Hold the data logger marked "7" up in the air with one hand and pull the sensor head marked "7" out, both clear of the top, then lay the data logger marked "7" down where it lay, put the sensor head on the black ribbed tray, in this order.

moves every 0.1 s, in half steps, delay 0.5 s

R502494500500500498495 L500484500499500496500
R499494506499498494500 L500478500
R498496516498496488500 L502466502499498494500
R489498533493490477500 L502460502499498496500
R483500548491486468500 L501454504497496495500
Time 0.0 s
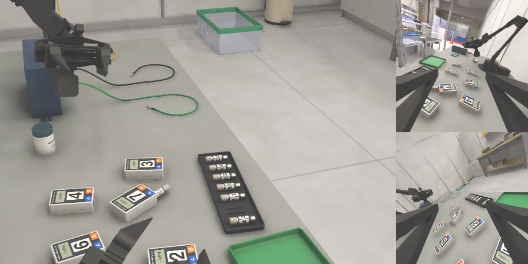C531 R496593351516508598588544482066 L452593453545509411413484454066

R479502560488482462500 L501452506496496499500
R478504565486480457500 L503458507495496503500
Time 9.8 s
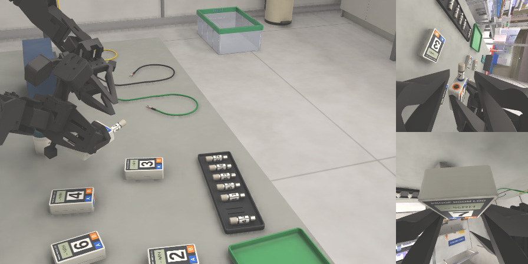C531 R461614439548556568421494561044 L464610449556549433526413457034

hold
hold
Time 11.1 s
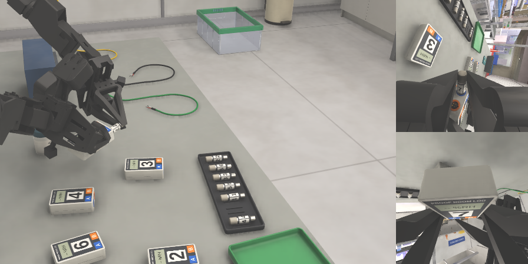C531 R461614439548556568421494561044 L468614444556550434527414458011

R490456488 L527478522
R486456486 L534476531
R482460483510500501500 L540478542
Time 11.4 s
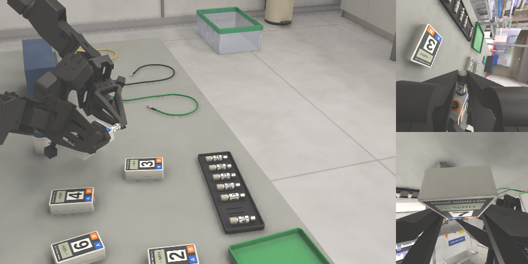C531 R461614439548556568421494561044 L468614444556550434527414458010

R480462483 L545476551499494496500
R484460487 L537478540
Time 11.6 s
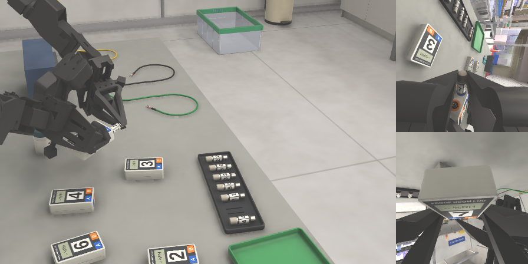C531 R461614439548555568421495561044 L468614444555550433526413458010

R489454490 L527480524
R491450491 L522480517
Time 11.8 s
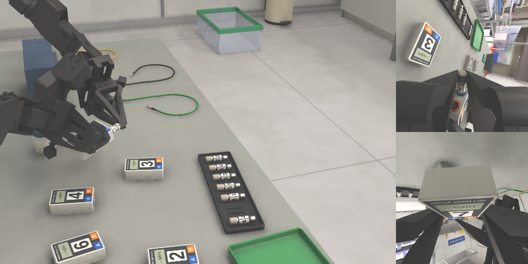C531 R461613438548555568421495561044 L468614443554549431526413458010

L517482511
hold
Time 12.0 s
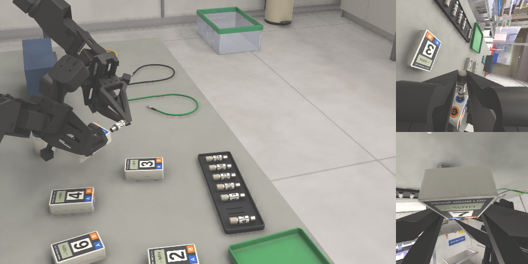C531 R459614437548556568421494561044 L472613448556549433526413458010

hold
hold
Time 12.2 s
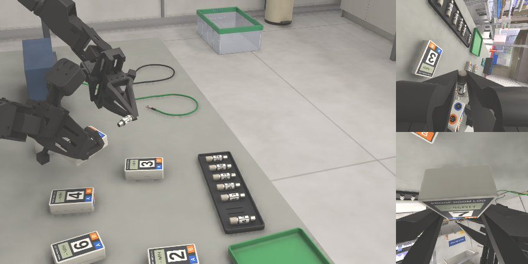C531 R458615436548556568421494561044 L473612450556549433526413458010

R513454494508500499500
R530456486506502501500
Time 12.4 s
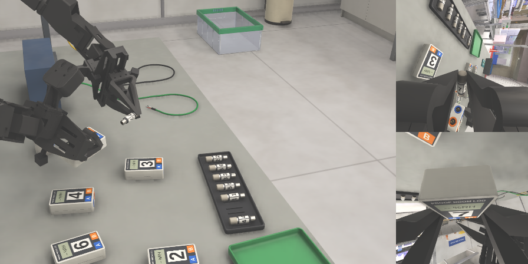C531 R458615435548556568421494561044 L474612451555549433526413458010

R558460474504506501500
R584468466500510500500 L510484500
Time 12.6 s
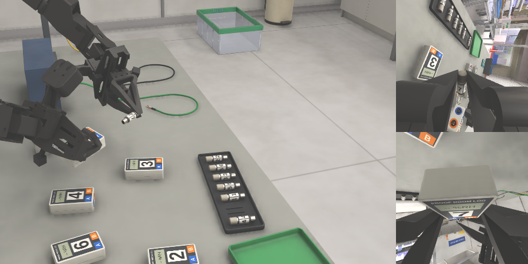C531 R458615435548556568421494561044 L474612452555549433526413458010

R601492459494512501500 L513484496499502496500
R606518457486512500500 L518486489499506494500
R591552459482508501500 L527488480501510490500
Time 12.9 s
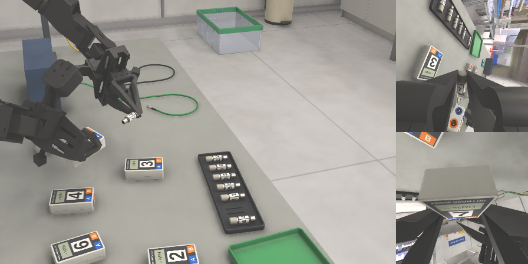C531 R458615434548556568421494561044 L474612452555549433526413458010

R568580468479502503500 L535492471504516486500
R542592478483500504500 L544494462507520483500
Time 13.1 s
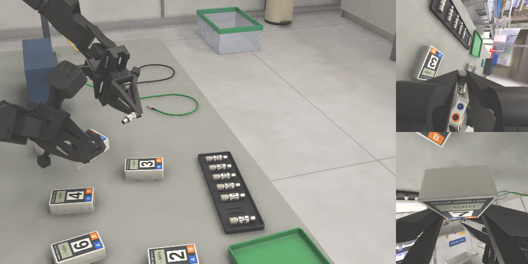C531 R463615433549557566422495562044 L474612452555549433526413458010

R522584487 L551496457507524481500
R511558494 L553498459507524481500
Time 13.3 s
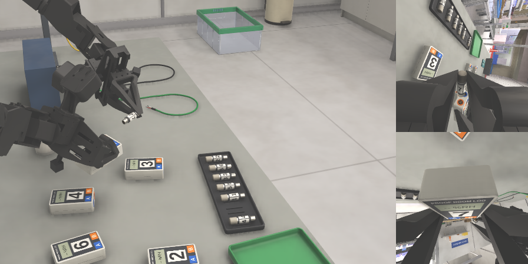C531 R470618429551560562424498564044 L475612451555549433526413457010

R507540497498498500500 L548498463507522481500
R504526499 L539494469505518482500
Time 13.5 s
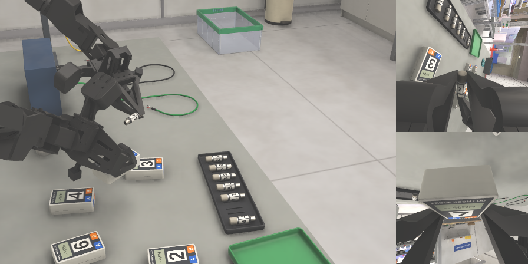C531 R478621426552562558425501566044 L477613450554549432523413456010

R504516499500498498512 L530490476504512486500
L519486483501508490500
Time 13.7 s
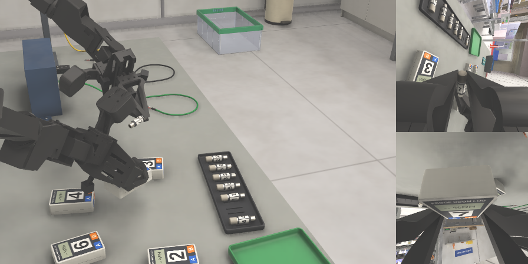C531 R481629425552566554425504566044 L480613448552548430518413453010

R502502500
R502500500500500500500
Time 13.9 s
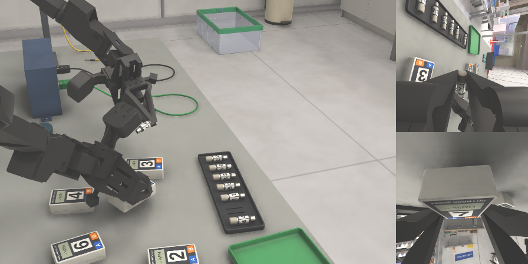C531 R481634424552567554425504566044 L484614445550548428511414450010

R502492500
R505458505504500499500
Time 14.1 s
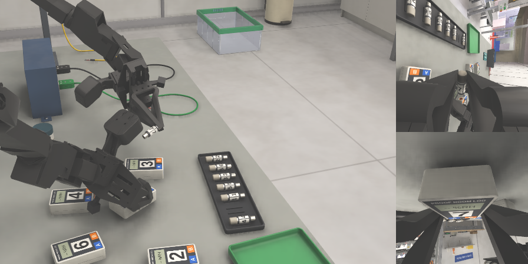C531 R481637424551567554425505566044 L486615443548547426505415448010

R506418511510502498500
R502380510519502497500
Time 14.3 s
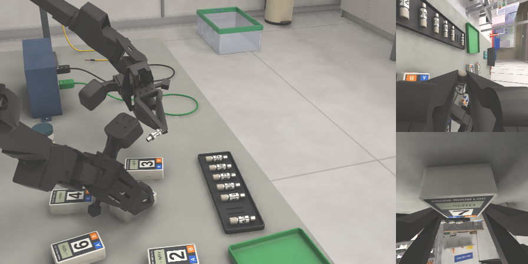C531 R481637424552567554425505566056 L488616442548547426503415448010

R497344510527506498500
R486326512538508500500
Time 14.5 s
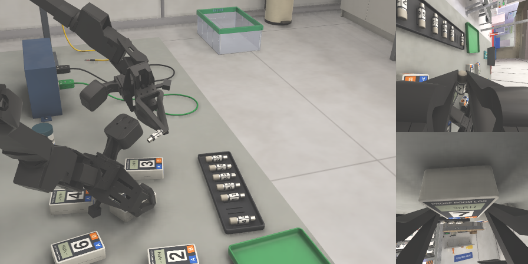C531 R481638424551567554425505566056 L488616442548547426503415447010

R476324513546510501500
R470334522552512504500
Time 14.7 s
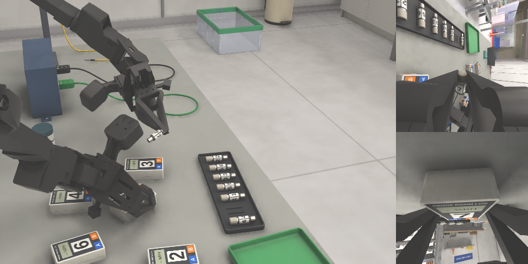C531 R481638423551568553425506566056 L488616442548547426503415447010

R473356532550512503500
R490406539538512502500
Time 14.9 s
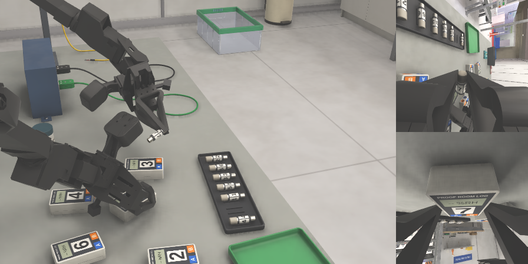C531 R482633423552566554425505566056 L488616442548547426503415447010

R506448543528510500500 L505482495
R513472534516508498500
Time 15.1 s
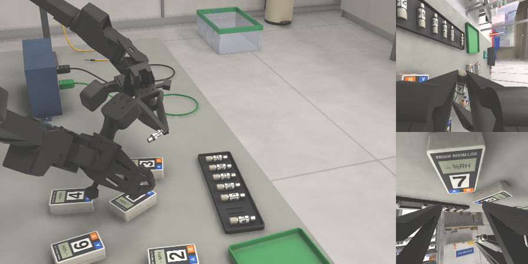C531 R481622424553562558427499568056 L488616442548547426503415447010

R511492522
hold
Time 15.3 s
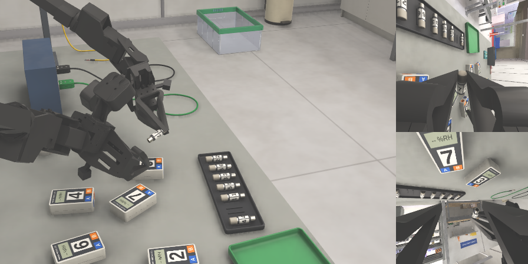C531 R479613426554556563430490570056 L488616442548547426503415447010

hold
R508488513506500499476
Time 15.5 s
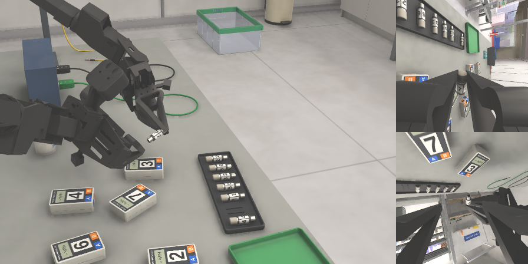C531 R478607428556551565432482572056 L488616442548547426503415447010

R511494520507498497500
R519504533507494495500
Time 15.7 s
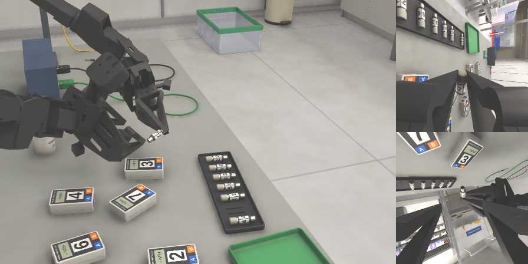C531 R478607430557549566434480572056 L488616442548547426503415447010

R526510542507492493500
R533514549507494493500
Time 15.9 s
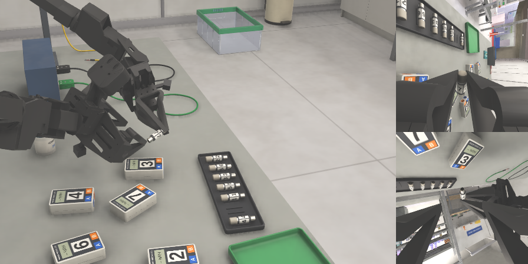C531 R478607431557549566434480572056 L488616442548547426503415447010

R535512550
R532506543
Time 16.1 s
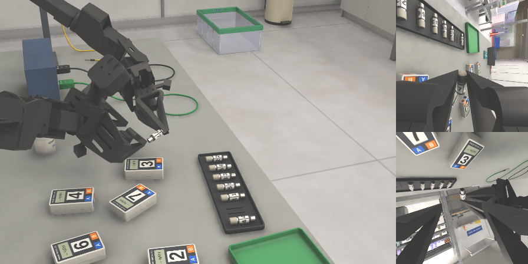C531 R479608431558548566434480572046 L488616442548547426503415447010

R525498536
R518492527
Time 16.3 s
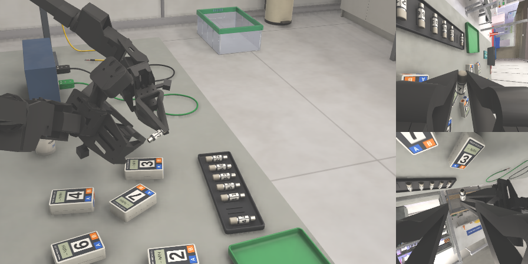C531 R480609433557547567433480571032 L488616442548547426503415447010

R513488520
hold
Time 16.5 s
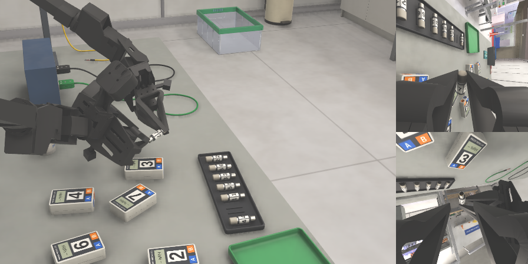C531 R482612436557546568431480570032 L488616442548547426503415447010

hold
hold
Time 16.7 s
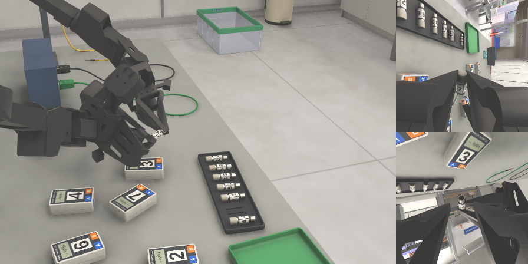C531 R484614439557545569431481570032 L488616442548547426503415447010

hold
R505480509504498499468
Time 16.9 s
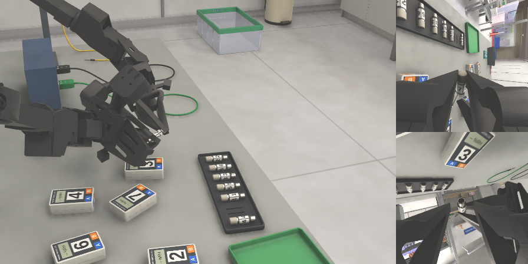C531 R486615441557545569431481570032 L488616442548547426503415447010

hold
hold
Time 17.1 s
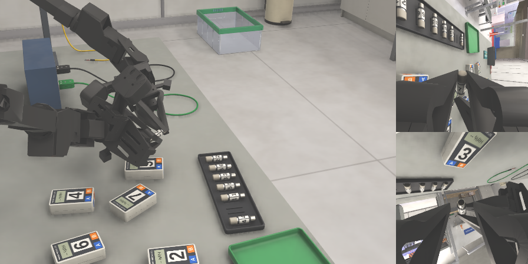C531 R486615441557545569431481570032 L488616442548547426503415447010

hold
hold
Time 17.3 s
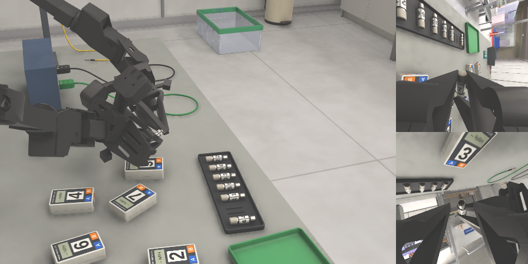C531 R486615441557545569431481570032 L488616442548547426503415447010

hold
hold
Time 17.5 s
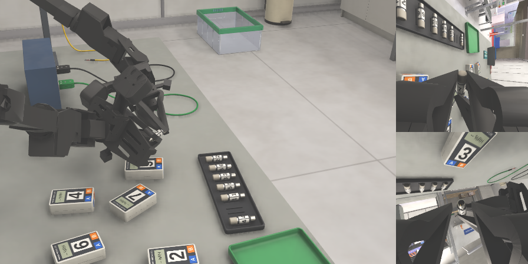C531 R486615441557545569431481570018 L488616442548547426503415447010

hold
L505482495499502496519
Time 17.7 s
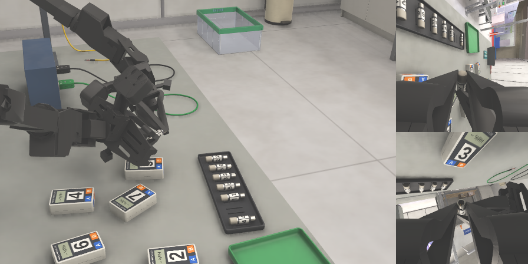C531 R486615441557545569431481570011 L488616442548547426503415447011

hold
hold
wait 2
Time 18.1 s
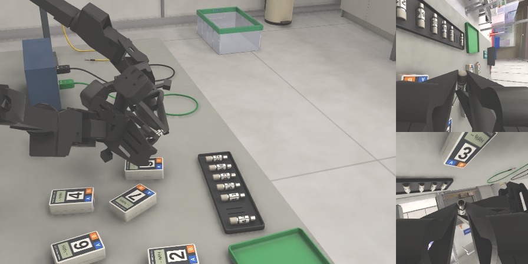C531 R486615441557545569431481570011 L488616442548547426503415447011

hold
R498474500505500497500 L501470504
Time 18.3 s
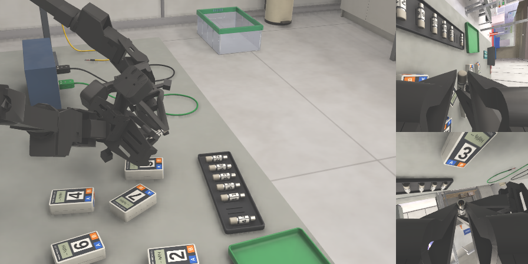C531 R486615441557545569431481570011 L488616442548547426502415447024

R492458485507502497500 L499448518497500493500
R494448471505508497500 L494426540497498491500
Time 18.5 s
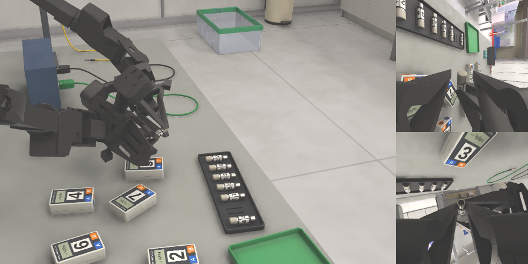C531 R486615441557545569431481570011 L488616442547547426502415447030

R504438458498518500500 L487404563
R526430447494526501500 L479382576
R554438435487534504500 L473372583
R582450427485538508500 L472380577
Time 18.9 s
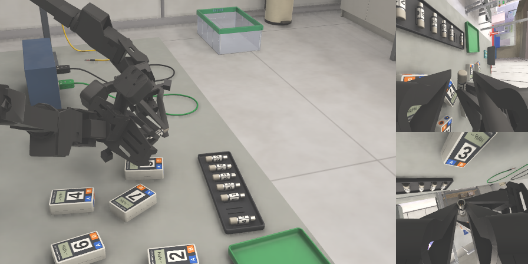C531 R486615441557545569431481570011 L488616442547548426502415447030

R605460423482542511500 L477396561
R616472426482544513500 L484416542
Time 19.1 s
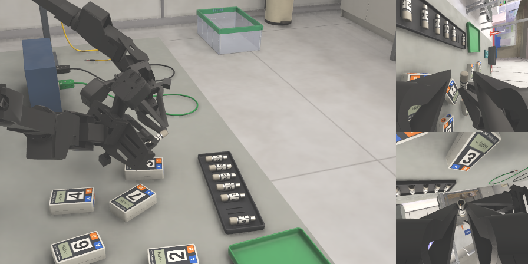C531 R486615438559547566433483572011 L487614446547548426503415447030

R618488431482542515500 L488434525
R606506439481542517500
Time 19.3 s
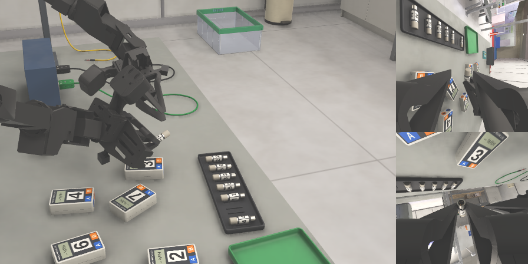C531 R489614433564551558439488578011 L485608452548547426503415447030

R590526451483538518500
R566538467485534518500
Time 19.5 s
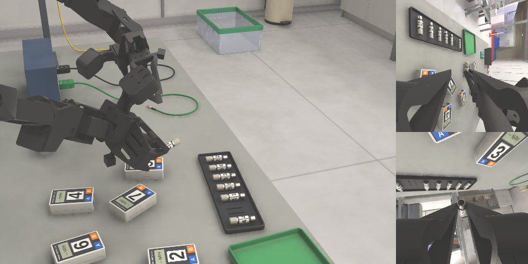C531 R496615427568557546447494585011 L483602458548547426503415448030

R541532482490526515500
R523520493495518509500
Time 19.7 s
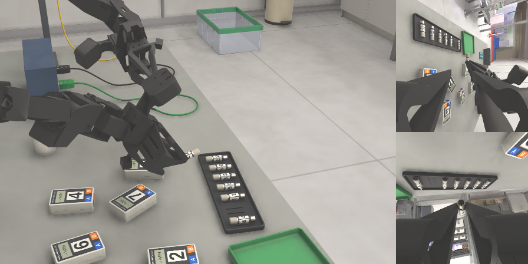C531 R505615421570562534458498591011 L483600460548547426502415448030

hold
hold
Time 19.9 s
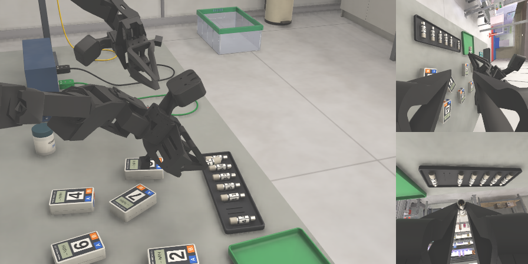C531 R512618416570568523467502595011 L482600460548547426502415447030

hold
hold
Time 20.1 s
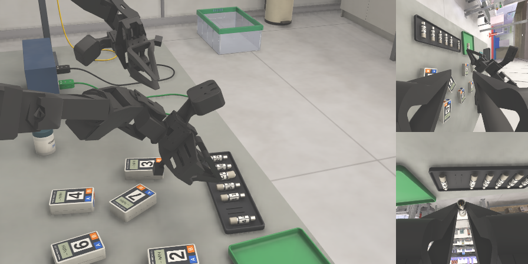C531 R516622414568572514475504597011 L482600460548547426502415447030

R512490512504502499500
R518498517507502497500
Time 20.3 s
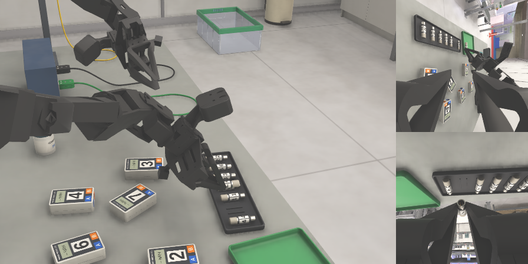C531 R517624413567573511478506597011 L482600461548547426502415447030

R527514520507502495500
R533526523509502493500
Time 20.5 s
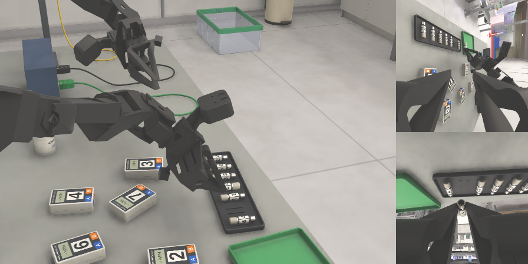C531 R517625413567574510479506598011 L482600461548547426502415447030

R531530521
R526528518
R519522511
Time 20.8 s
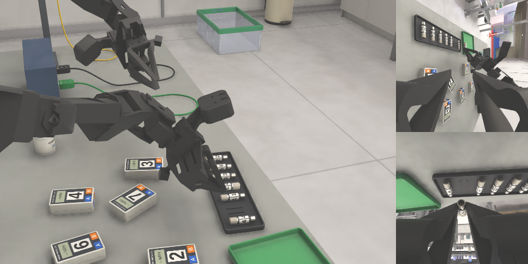C531 R517625414567574510479506598011 L482600461548547426502415447030

R513516506502498498500
R510508503
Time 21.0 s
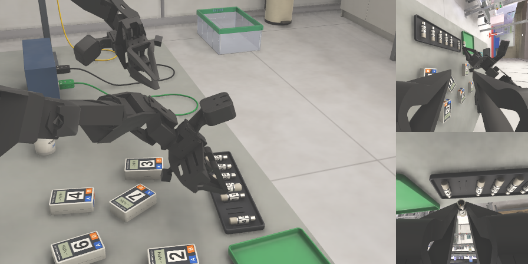C531 R518627415567573510480505598011 L482600461548547426502415447030

R508504501
R506500501
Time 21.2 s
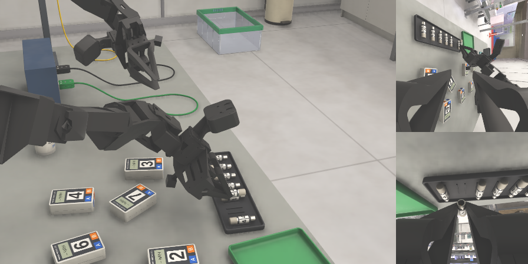C531 R520631416568572511480504598011 L482600461548547426502415447030

hold
hold
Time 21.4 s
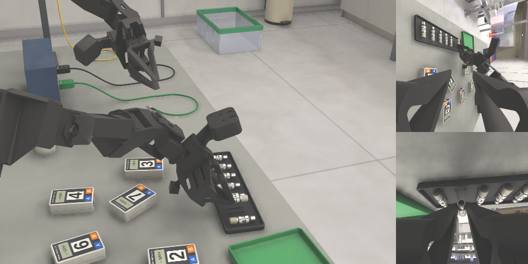C531 R521634416568572511480504598011 L482600461548547426502415447030

hold
R504498499
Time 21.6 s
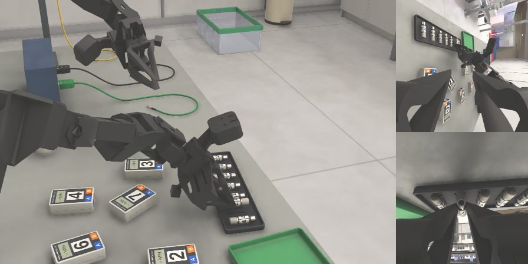C531 R522635416568572511480504598011 L482600461548547426502415447030

R505502497500500498510
R505502497500500498508
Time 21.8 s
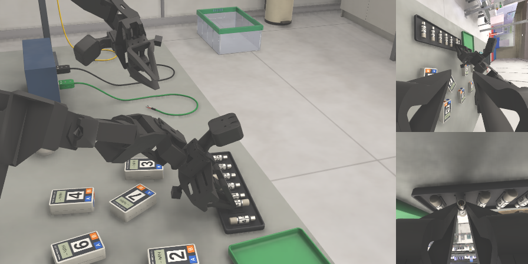C531 R522636416568572511480504598011 L482600461548547426502415447030

hold
hold
R506490501502500498500
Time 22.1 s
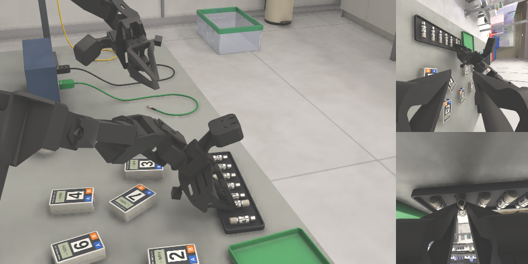C531 R522636416568572511480504598011 L482600461548547426502415447030

R506470503506500499500
R507446505509502497500
